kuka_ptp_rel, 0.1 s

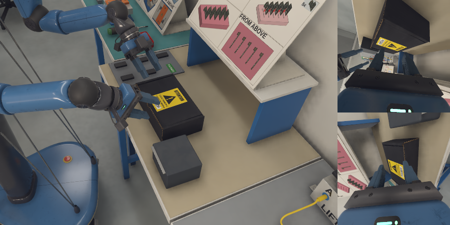R joints 14 -17 121 30 -58 -126, 493 -224 136, 78 24 -58, -55 -16 -82, 50. L joints -22 3 107 23 -69 -31, 518 -51 140, 45 -58 -68, 80 60 2, 50. Torso joints 776. Base. Camera 425 -867 794, 14 68 -72, 99 -15 4

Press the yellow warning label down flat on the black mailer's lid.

R: PTP_REL {A1 3.44, A2 0.28, A3 0.84, A4 2.07, A5 -2.76, A6 -2.38}
L: PTP_REL {A1 -0.07, A2 -3.35, A3 4.18, A4 -2.53, A5 0.83, A6 3.99}
